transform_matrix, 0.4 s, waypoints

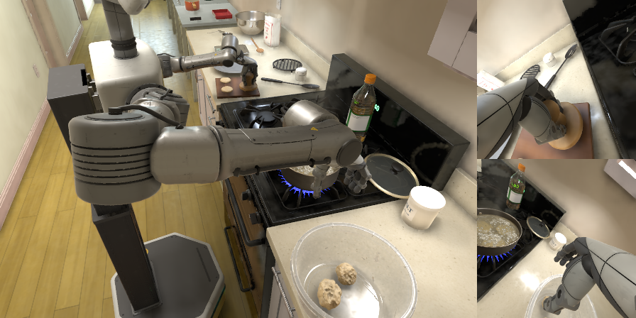R 410 -512 1190, 0 0 -100, 100 -6 0, 77, tips 11 4 134, 25 98 136, 6 98 135, -11 98 131. L 645 436 998, 0 0 -100, -97 -24 0, 24, tips 15 -28 134, 25 -66 135, 6 -69 136, -11 -62 131. Base. Camera -5 -901 1701, 31 71 -63, 91 -40 0
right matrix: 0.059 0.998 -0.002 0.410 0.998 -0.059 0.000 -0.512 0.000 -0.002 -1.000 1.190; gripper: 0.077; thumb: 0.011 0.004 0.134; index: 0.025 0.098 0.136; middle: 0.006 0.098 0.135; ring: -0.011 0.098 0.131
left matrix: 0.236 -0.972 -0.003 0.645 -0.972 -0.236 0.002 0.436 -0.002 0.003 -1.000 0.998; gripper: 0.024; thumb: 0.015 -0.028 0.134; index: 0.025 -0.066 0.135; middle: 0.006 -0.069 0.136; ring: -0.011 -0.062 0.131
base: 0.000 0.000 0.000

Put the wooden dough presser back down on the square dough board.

right matrix: 0.059 0.998 -0.001 0.408 0.998 -0.059 0.000 -0.512 0.000 -0.001 -1.000 1.191; thumb: 0.011 0.005 0.134; index: 0.025 0.097 0.136
left matrix: 0.237 -0.972 -0.002 0.643 -0.972 -0.237 0.000 0.436 0.000 0.002 -1.000 1.012; gripper: 0.009; thumb: 0.016 -0.039 0.132; index: 0.024 -0.061 0.133; middle: 0.006 -0.064 0.134
